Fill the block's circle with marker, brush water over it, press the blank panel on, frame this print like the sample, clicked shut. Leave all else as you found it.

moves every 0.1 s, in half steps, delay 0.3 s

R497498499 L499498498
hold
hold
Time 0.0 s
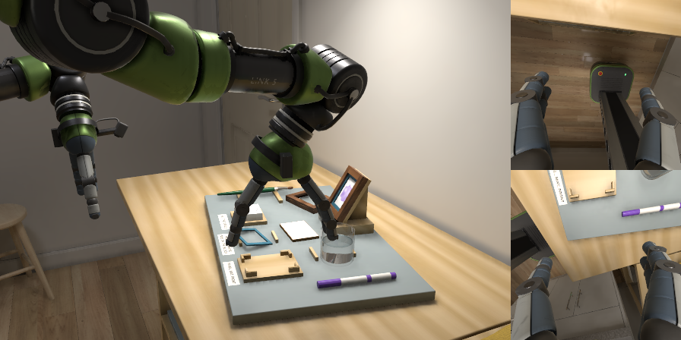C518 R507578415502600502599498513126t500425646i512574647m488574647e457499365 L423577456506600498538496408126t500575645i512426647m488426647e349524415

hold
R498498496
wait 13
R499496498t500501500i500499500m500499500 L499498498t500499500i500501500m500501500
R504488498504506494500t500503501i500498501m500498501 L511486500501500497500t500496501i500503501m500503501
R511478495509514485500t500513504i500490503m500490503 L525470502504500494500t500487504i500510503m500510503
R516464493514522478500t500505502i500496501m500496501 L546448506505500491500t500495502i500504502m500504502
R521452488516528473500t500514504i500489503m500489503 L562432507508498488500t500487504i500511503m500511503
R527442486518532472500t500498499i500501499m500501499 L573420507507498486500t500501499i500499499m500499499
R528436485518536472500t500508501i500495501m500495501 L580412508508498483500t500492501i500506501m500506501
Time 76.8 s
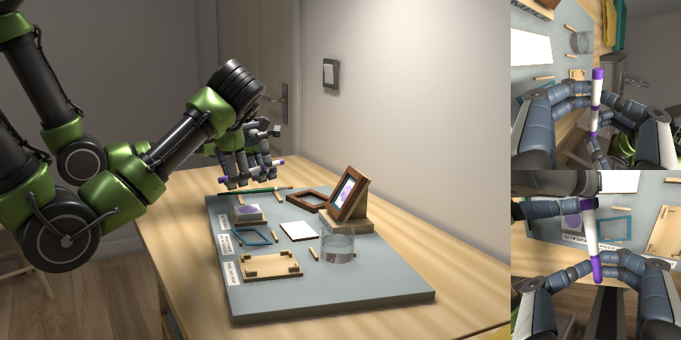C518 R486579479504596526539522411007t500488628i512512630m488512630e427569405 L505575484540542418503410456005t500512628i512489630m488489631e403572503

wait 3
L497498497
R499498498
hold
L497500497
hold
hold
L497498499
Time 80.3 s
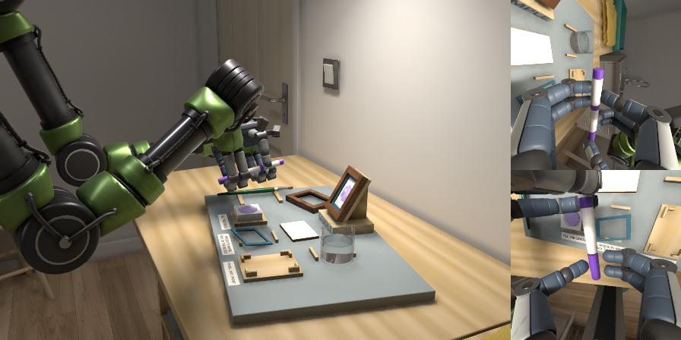C518 R485579478505597526540522411018t500482629i512517631m488518631e426569405 L505575484540542418503410456006t500512628i512489630m488489630e403573503

hold
Rt500504501i500495500m500495500
hold
Rt500505500i500495499m500495499
Rt500505500i500494500m500494500
Rt500501500i500495500m500497500
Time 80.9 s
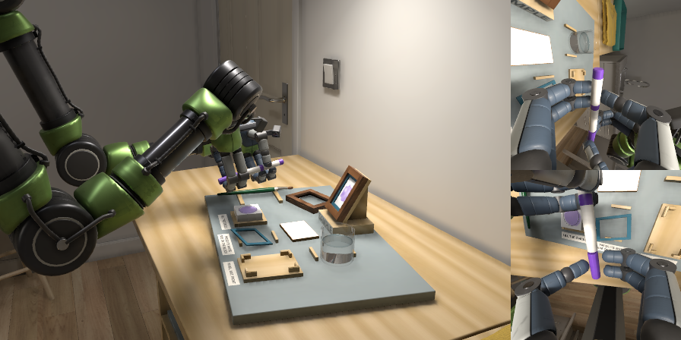C518 R485579478505596526540522411015t500483630i512515631m488516631e426569404 L505575483540542418503410456006t500512628i512489630m488489630e403573503

Rt500504497i500497498m500497498
Rt500513491i500492494m500491494
Rt500520484i500487490m500486490
Rt500521483i500485490m500485490
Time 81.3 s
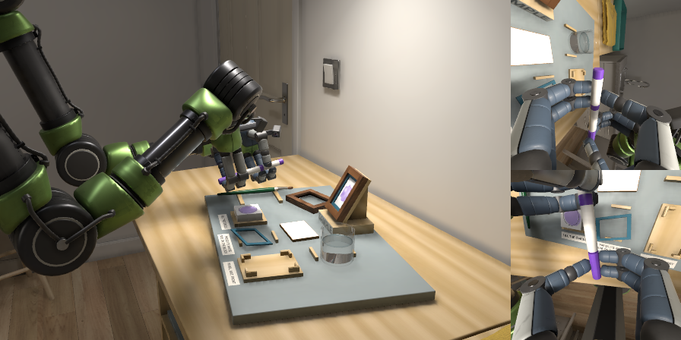C518 R485579478505596526540522411009t500486631i512511632m488512632e426569404 L505575483540542418503410456006t500512628i512489630m488489631e403573503

Rt500519485i500484490m500484490
Rt500518487
Rt500518488
hold
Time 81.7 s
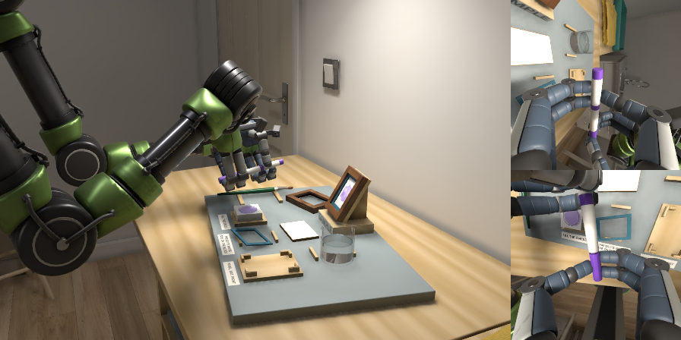C518 R485579478505596526540522411005t500489627i512511630m488512630e426569404 L505575483540542418503410456006t500512628i512489630m488489631e403573503

hold
Lt500487492i500513492m500512493
Lt500481487i500517489m500516490
Lt500481486i500517488m500516489
hold
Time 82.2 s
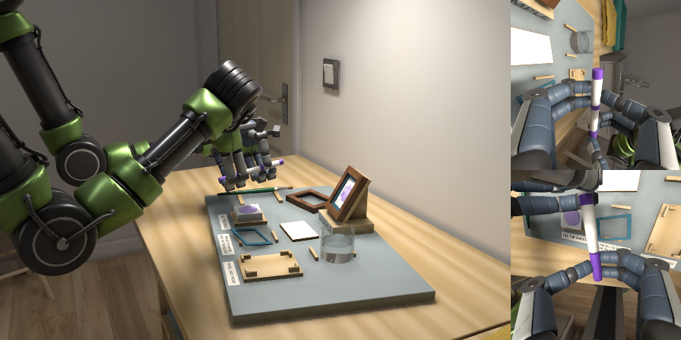C518 R485579478505596526540522411005t500489627i512511630m488512630e426569404 L505575483540542418503410456006t500512628i512489630m488489630e403573503

Lt500482487m500516489
Rt500517489i500483489
hold
hold
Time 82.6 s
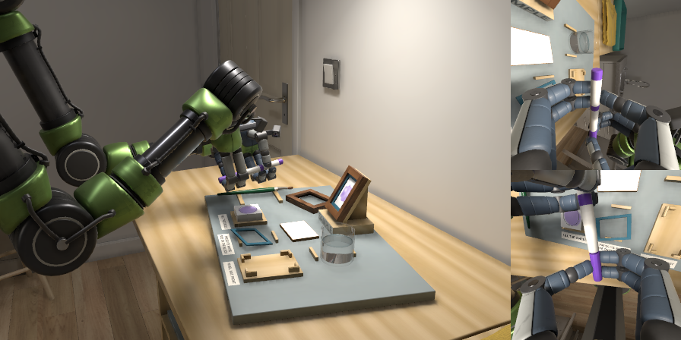C518 R485579478505596526540522411005t500489627i512511630m488512630e426569404 L505575483540542418503410456004t500511627i512489630m488490630e403573503

R502498499 L495500498
R504496500 L491500495
R507496501 L489500494
R510496502 L488500492
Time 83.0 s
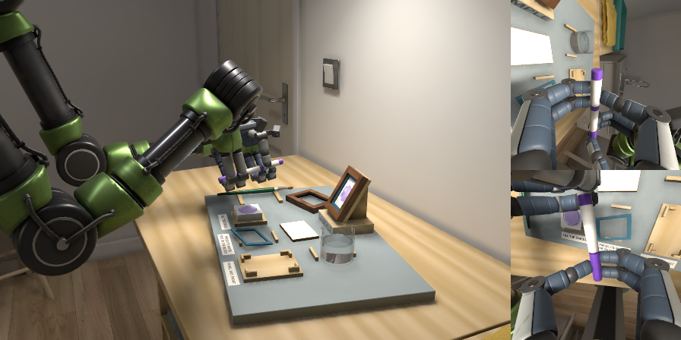C518 R485579478505596526540522411005t500489627i512511630m488512630e426569404 L505575483540542418503410456004t500511627i512489630m488490630e403573503

R512494503 L485502491
R513494505 L483502490
Rt500519486i500484490 Lt500482486i500516491m500516490
hold
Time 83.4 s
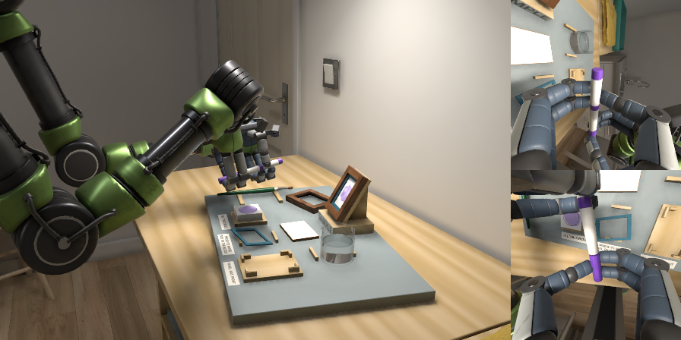C518 R485579479505596526540522411005t500489627i512511630m488512630e426569404 L504575483540542418503410456004t500511627i512489629m488489630e402573503

hold
R506496499500500500500 L491502495
hold
hold
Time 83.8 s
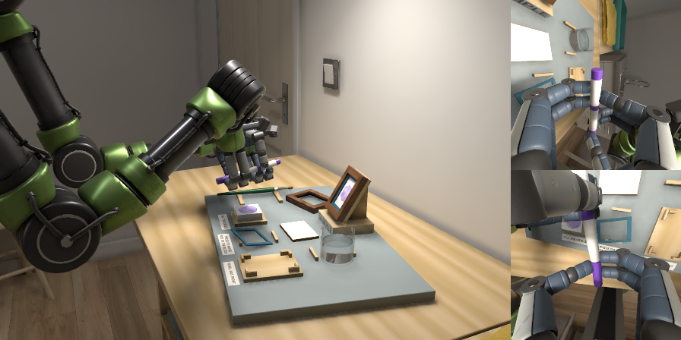C518 R486579479505596526540522411005t500489627i512511630m488512630e427569405 L503575483540542418503410455004t500510627i512489630m488489630e401573502

hold
hold
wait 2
R502496499t500515490i500486492m500486492 L494500496t500485491i500515492m500514492
R499496498t500513492i500488493m500488494 L497500497t500488493i500513493m500512493
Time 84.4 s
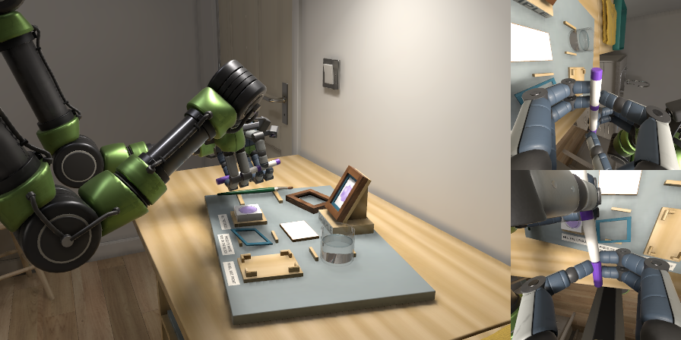C518 R486579479505596526540522411005t500489627i512511630m488512630e427569405 L503575483540542418503410456004t500510626i512489630m488489630e401573502

R497496497t500512494i500489494m500489495 L499500498t500489494i500512494m500511494
R494498496t500510495i500490494m500490495 L502500499t500490495i500511494m500510494
Rm500491495 Lt500491495i500510494
Rt500510494i500491494 L502498499t500491495i500510494m500509495
Rt500509495
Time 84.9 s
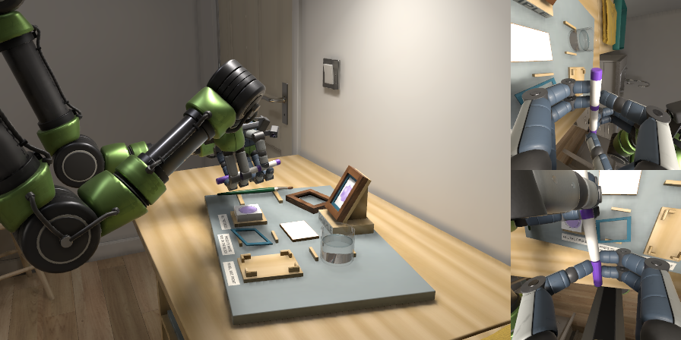C518 R486579479505596526540522411006t500489627i512511631m488512630e427569405 L504575483540542418503410456004t500510627i512489630m488489630e401573503

Ri500491495m500492496 L500498500t500492496
Li500509495
Lm500508496
Rt500507497i500492496m500494497
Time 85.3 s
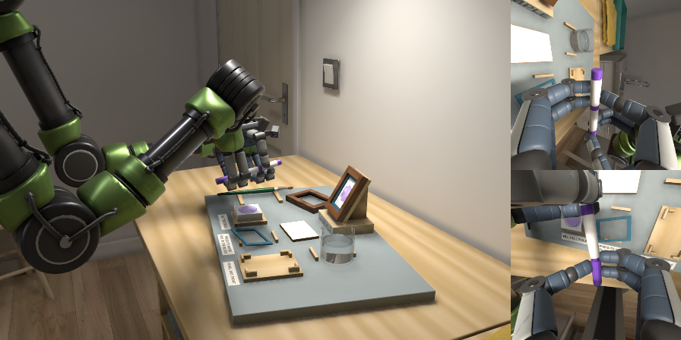C518 R486579479505596526540522411006t500489628i512512630m488512630e427569405 L504575483540542418503410456005t500511627i512489631m488489630e402573503

Rt500506497i500493496m500495497
hold
Rt500506497
hold
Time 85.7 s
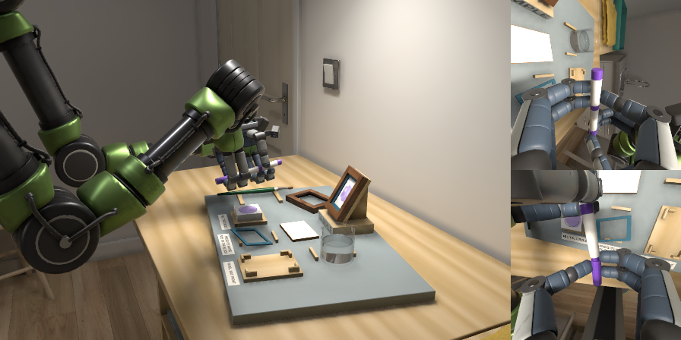C518 R485579479505596526540522411006t500488628i512512631m488512631e427569405 L504575483540542418503410456005t500511628i512489631m488489631e402573503

hold
hold
hold
R499498498
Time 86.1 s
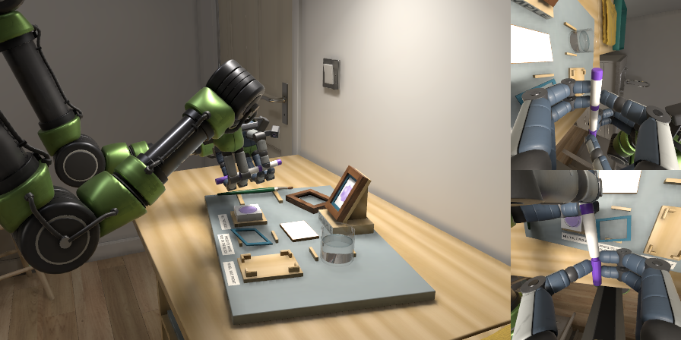C518 R485579479505596526540522411007t500488628i512512631m488512630e427569405 L504575483540542418503410456005t500511628i512489631m488489631e402573503

L497498497
hold
R499498498
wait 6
Rt500503498i500497498m500497499
Rt500500499i500499500m500499500
Rt500499500i500501500m500501500
Rt500497500i500503500m500503500
Rt500497500i500504500m500504500
Rt500497500i500504500m500504500
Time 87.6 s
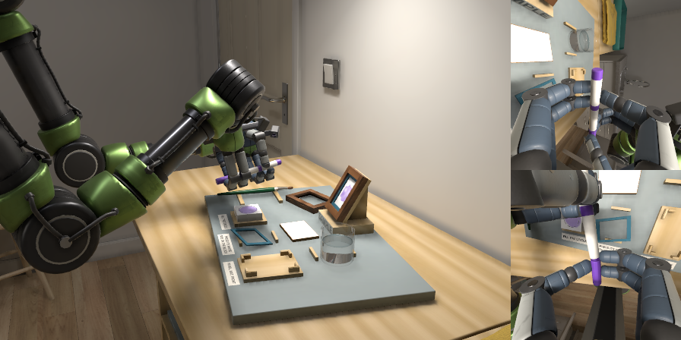C518 R486579479505596526540522411008t500487629i512513631m488512631e427569405 L504575483540542418503410456005t500511628i512489631m488489631e402573503

Rt500497500
hold
Rt500498501
hold
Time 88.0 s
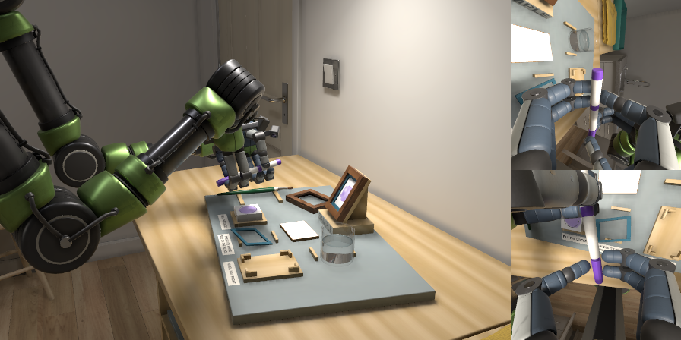C518 R486579479505596526540522411016t500484629i512516631m488516631e427569405 L504575483540542418503410456005t500511628i512489631m488489631e402573503

hold
R492500493501494497500i500500499 Lt500493497i500510494
R485502487500490496500
R485502487500490496500
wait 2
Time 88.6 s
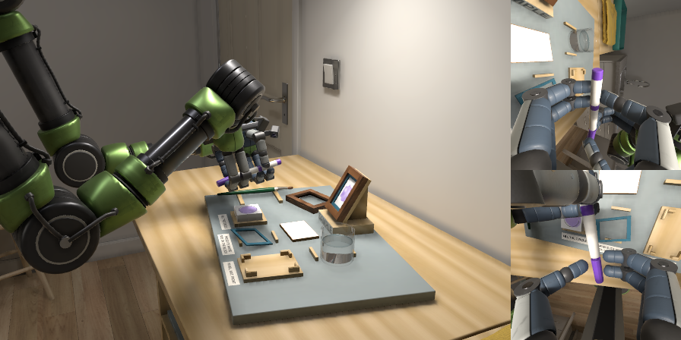C518 R485579478505596526541522412019t500481630i512517631m488517631e427569405 L504575483540542418503410456005t500511628i512489630m488489631e402573503

hold
R499500498
hold
Rt500505500i500495501m500494500
hold
Rt500505500i500495500
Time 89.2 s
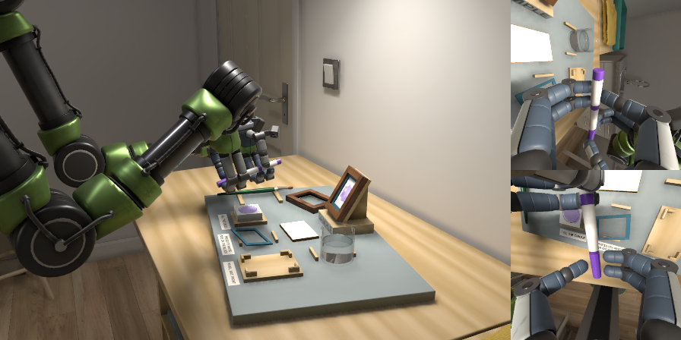C518 R484580477506596526545521413019t500481630i512517630m488517631e426570404 L504575483540542418503410456005t500512628i512489630m488489631e402573503

Rt500505500i500494500m500494500
Rt500500499i500497500m500499500
Rt500508494i500494496m500493496
Rt500516487i500488491m500487491
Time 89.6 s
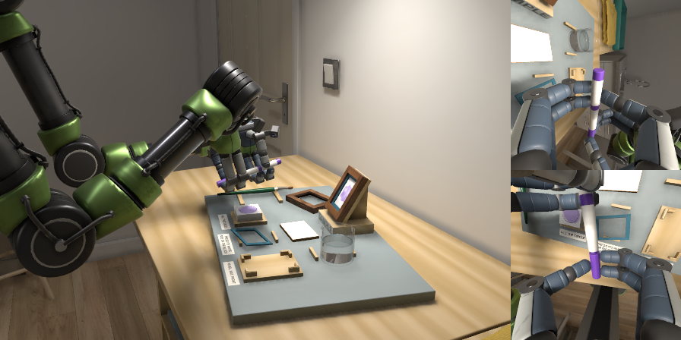C518 R484580477506596526545521413010t500486630i512513631m488512631e426570404 L504575483540542418503410456005t500512628i512489630m488489631e402573503

Rt500522482i500484488m500483488
Rt500520485i500484490
Rt500518488 Lt500491495i500509494m500507496
Rm500483489
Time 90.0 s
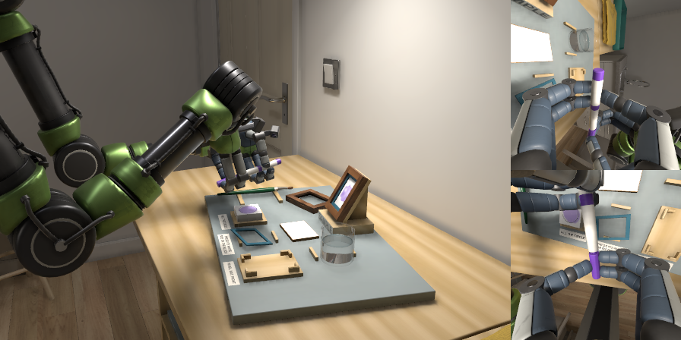C518 R484580477506596526545521413006t500488627i512511630m488511630e426570404 L504575483540542418503410456005t500512628i512489630m488489631e402573503

Rt500516489
Rt500516490i500483489
hold
Lt500494496i500506496m500506497
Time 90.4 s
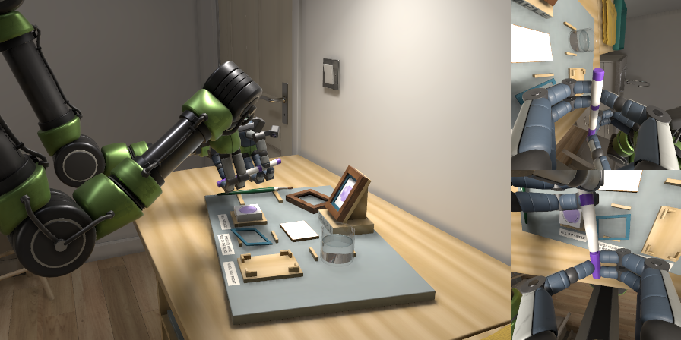C518 R484580477506596526545521413004t500490626i512511631m488511630e426570404 L504575483540542418503410456005t500512628i512490630m488489631e402573503

Lt500498499i500502499m500502499
Lt500501500i500499500m500499500
Lt500502500i500498500m500498500
Rt500514491i500482487 Lt500503500i500497500m500497500
Lt500504500i500496500m500496500
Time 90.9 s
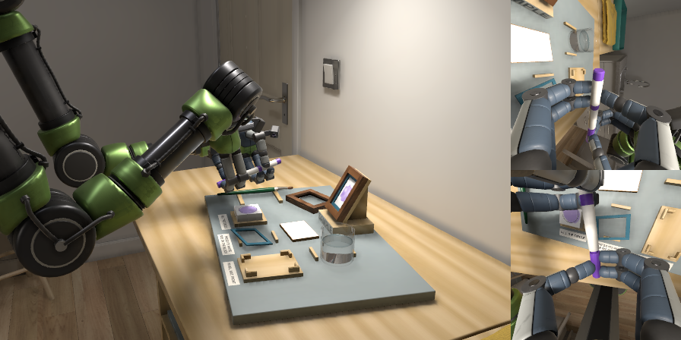C518 R484580477506596526545521413003t500491625i512511631m488510630e426570404 L504575483540542418503410456006t500512628i512489630m488488631e402573503

Lt500505501i500496500m500496500
Lt500503501
Rt500514492m500483488 Li500498500
hold
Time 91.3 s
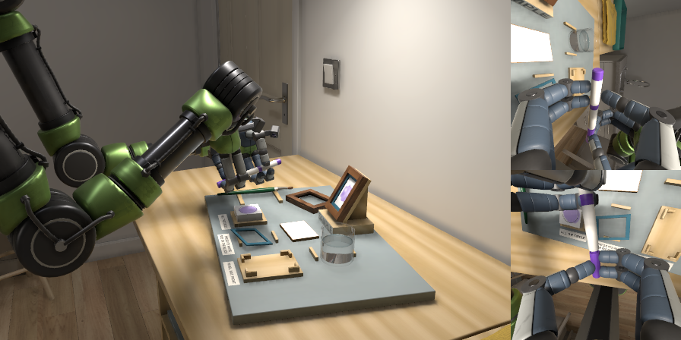C518 R484580477506596526545521413003t500491625i512511631m488510630e426570404 L504575483540542418503410456014t500516629i512485630m488485631e402573503

hold
Lm500500499
hold
hold
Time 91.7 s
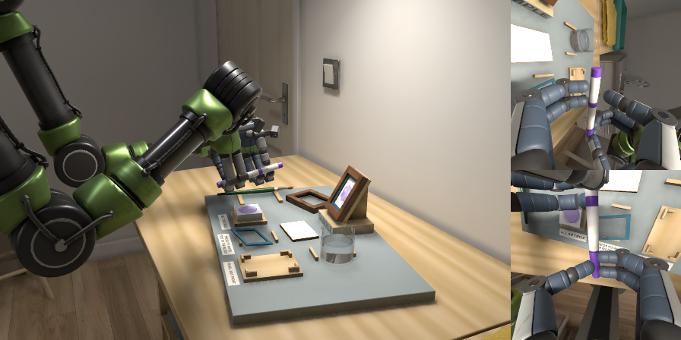C518 R484580477506596526545521413003t500490626i512510630m488510630e426570404 L504575483540542418503410456018t500518629i512483631m488483631e402573503

hold
hold
Rt500517490m500483488
hold
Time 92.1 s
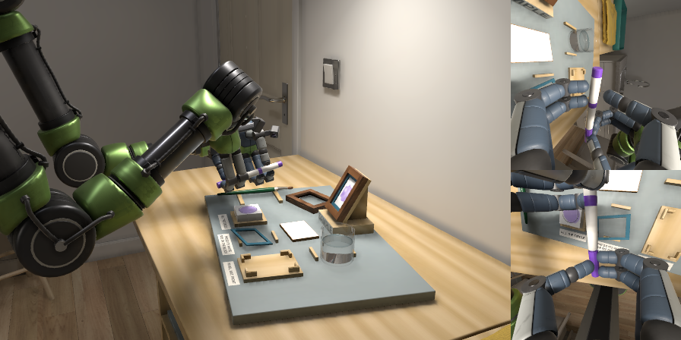C518 R484580477506596526545521413003t500489627i512510630m488510630e426570404 L504575483540542418503410456018t500518629i512483631m488483630e402573503

hold
hold
hold
hold
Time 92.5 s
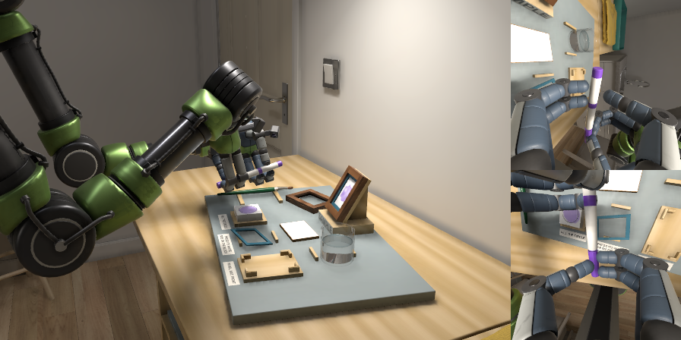C518 R484580477506596526545521413003t500489628i512509630m488509630e426570404 L504575483540542418503410456018t500518629i512483631m488483630e402573503

L497504499501500497500
L497506499503500497500
L497506499
L497502499501500497500
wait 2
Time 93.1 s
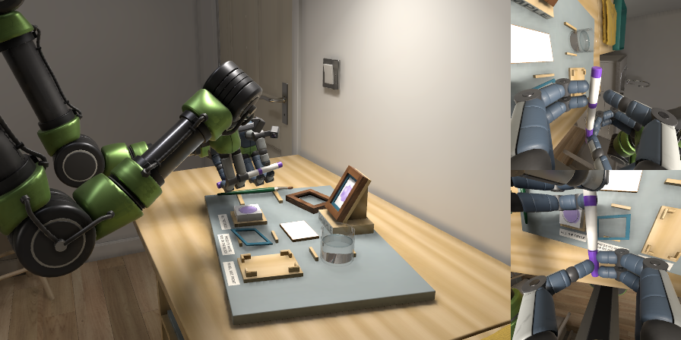C518 R484580477506596526545521413003t500489628i512509630m488509630e426570404 L504576483540542418502411455018t500518629i512483631m488483630e402573503

hold
hold
Lt500495500i500505500m500505500
hold
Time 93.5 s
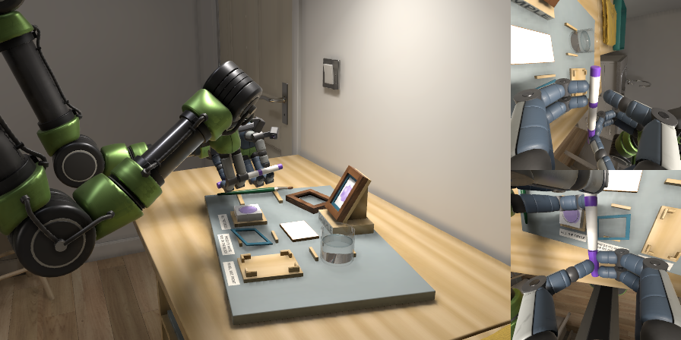C518 R484580477506596526545521413003t500489628i512509630m488509630e426570404 L504576483540542419501411455018t500518629i512483631m488483630e401573503

Lt500495500i500505500
Lt500495500i500505500m500505500
Lt500499500i500501500m500501500
Lt500491494i500507496m500507496
Lt500483487i500513492m500513492
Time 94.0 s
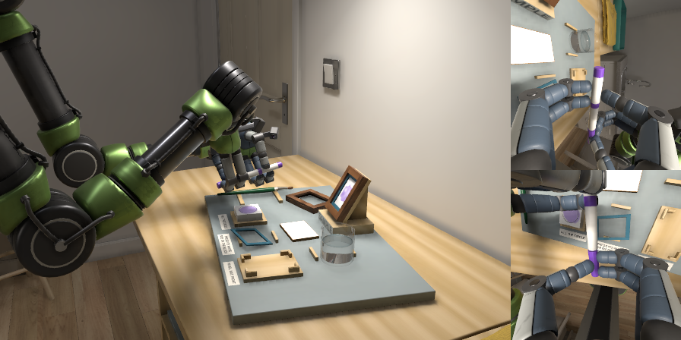C518 R484580477506596526545521413003t500489628i512509630m488509630e426570404 L504576483540542419501411455010t500514630i512487631m488486631e401573503

Lt500479482i500517489m500517489
Lt500481485m500516490
Lt500482487i500518490m500517490
Lt500483489i500518489
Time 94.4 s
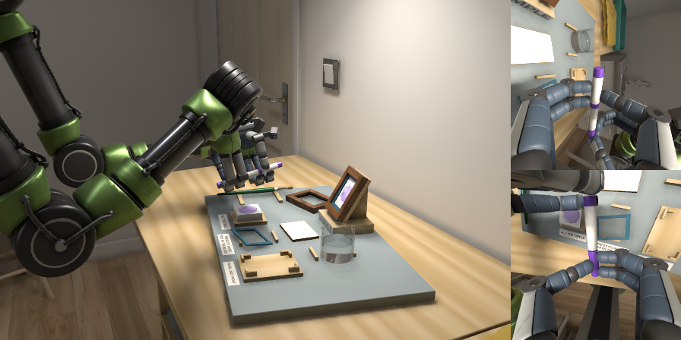C518 R484580477506596526545521413003t500489628i512509630m488509630e426570404 L504576483540542419501411455007t500512628i512488630m488488630e401573503

hold
hold
R502498499 L494500496
R504496500 L491500495
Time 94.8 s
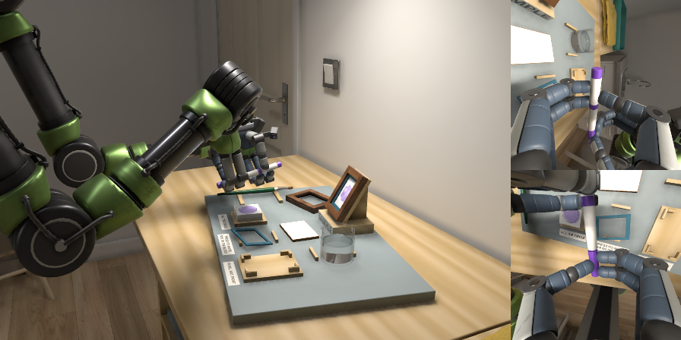C518 R484580477506596526545521413003t500489628i512509630m488509630e426570404 L504576483540542419501411455005t500510626i512488630m488488630e401573503

R508496503 L489502494
R511494504 L486502493m500518489
R513494505 L483502492
R516492506 L483504490
